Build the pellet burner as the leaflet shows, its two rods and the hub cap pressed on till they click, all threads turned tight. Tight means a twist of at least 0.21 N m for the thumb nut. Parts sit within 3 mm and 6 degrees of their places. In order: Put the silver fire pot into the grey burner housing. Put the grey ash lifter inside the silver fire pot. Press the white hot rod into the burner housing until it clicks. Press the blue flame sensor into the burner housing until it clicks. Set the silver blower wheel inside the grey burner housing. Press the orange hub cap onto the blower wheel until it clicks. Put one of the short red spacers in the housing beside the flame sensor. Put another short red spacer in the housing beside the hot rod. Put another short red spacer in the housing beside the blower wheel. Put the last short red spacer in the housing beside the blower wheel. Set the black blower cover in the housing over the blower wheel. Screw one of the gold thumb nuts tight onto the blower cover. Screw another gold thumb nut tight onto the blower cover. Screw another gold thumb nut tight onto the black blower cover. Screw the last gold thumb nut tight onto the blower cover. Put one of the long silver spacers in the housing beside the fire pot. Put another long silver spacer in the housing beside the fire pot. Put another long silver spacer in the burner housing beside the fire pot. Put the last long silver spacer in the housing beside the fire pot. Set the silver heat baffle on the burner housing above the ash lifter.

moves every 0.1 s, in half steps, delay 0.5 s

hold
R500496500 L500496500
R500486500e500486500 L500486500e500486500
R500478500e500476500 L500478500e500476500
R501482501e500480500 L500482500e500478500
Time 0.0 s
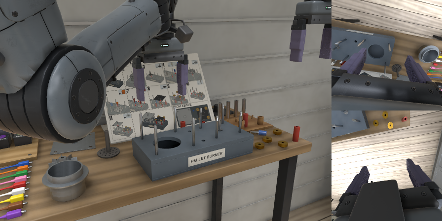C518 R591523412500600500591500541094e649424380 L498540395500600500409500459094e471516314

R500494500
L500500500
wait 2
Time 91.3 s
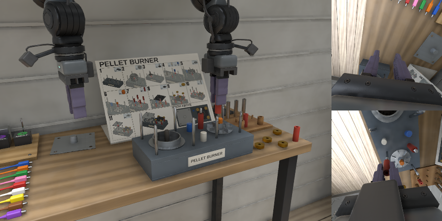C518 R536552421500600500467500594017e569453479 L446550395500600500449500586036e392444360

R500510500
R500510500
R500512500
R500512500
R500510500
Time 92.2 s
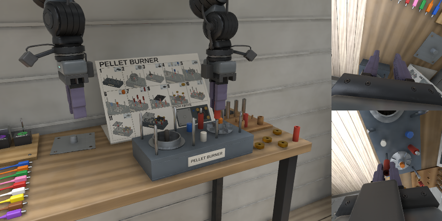C518 R535556421500600500467500594017e570456479 L446550395500600500449500586036e392444360

R500500500
hold
hold
R500512500
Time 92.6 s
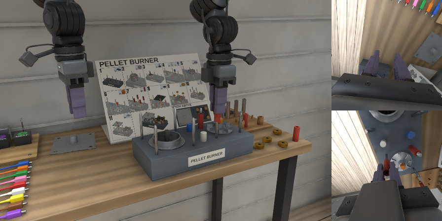C518 R535559421500600500467500594017e570458478 L446550395500600500449500586036e392444360

R500530500
R500542500
R500546500
R500540500e497518491
R500528500500500500515e496512493
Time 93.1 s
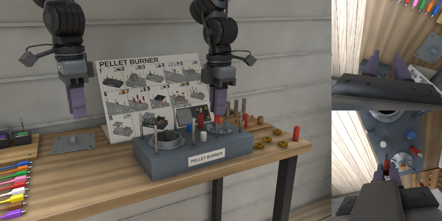C518 R535559421500600500467500594017e570458478 L446550395500600500449500586036e392444360

R500514500
R500506500
hold
hold
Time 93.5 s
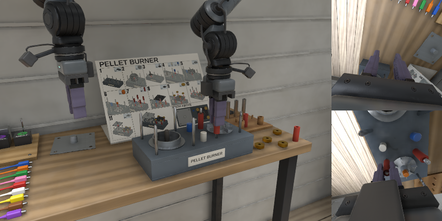C518 R535568421500600500467500594017e572463476 L446550395500600500449500586036e392444360

hold
hold
hold
R500476500
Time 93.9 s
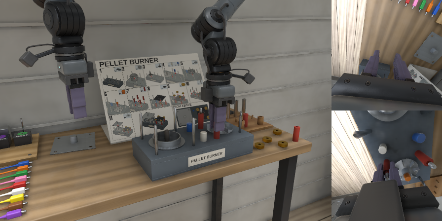C518 R535572421500600500467500594023e571465476 L446550395500600500449500586036e392444360

R503450503
R510436513500498500500
R520438527500494500500
R538460555501488499500e559444527
R554486578500484500500e606460519
R563498587500484500500e634476508
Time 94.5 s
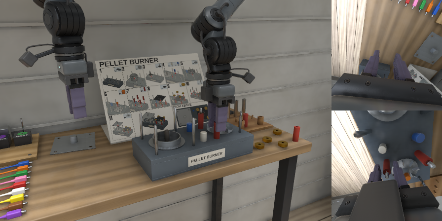C518 R535570421500600500467500594032e571464476 L446550395500600500449500586036e392444360

R564500588500484500500e639486493
R561504588500484500500e628488481
R563510587500482500500
R560518587500482500500e594486474
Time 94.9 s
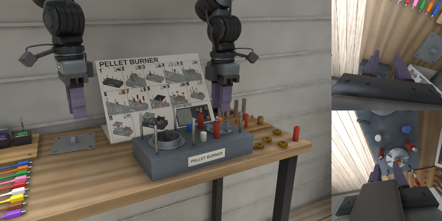C518 R540558428500600500463500593032e579453481 L446550395500600500449500586036e392444360

R558524585500484500500e579500470
R558530582500484500500
R552532575501484501500
R533538549
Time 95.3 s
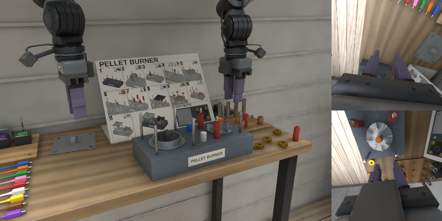C518 R554558447500600500452500587032e608449480 L446550395500600500449500586036e392444360

R514540517501496499500
R501526501
R499508501
hold
